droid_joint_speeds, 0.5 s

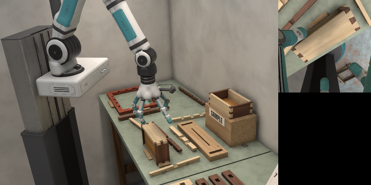R joints 4 21 133 0 26 139, 438 -26 193, 0 0 -100, -80 -60 0, 99, tips 0 -58 146, 113 -37 129, 34 46 147, -34 47 147, -113 -37 129. Torso joints 809. Camera 805 -1127 787, -32 86 -39, 95 31 -10

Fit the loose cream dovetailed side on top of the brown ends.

[0.00, -0.23, 0.00, 0.00, 0.23, 0.01, 0.37, 0.000, 0.000, 0.000, -0.002, 0.000, 0.000, 0.000, 0.000, 0.000, 0.000, 0.000, 0.000, 0.000, 0.000, 0.000, 0.000]
